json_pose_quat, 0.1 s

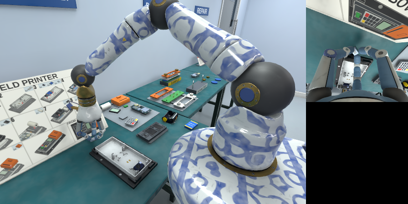R 565 -18 42, 2 0 -100, -46 -89 0, 14, tips 0 -17 145, 11 7 144, -13 8 145. Base. Camera 149 385 469, 33 -83 -45, -93 -38 2
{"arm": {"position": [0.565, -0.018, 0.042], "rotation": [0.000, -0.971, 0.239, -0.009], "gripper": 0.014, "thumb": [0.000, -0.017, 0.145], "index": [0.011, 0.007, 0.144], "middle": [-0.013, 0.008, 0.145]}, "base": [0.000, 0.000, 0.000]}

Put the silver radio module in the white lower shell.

{"arm": {"position": [0.528, -0.011, 0.063], "rotation": [0.002, -0.990, 0.143, -0.004], "gripper": 0.010, "thumb": [0.000, -0.014, 0.144], "index": [0.011, 0.006, 0.143], "middle": [-0.011, 0.006, 0.143]}}
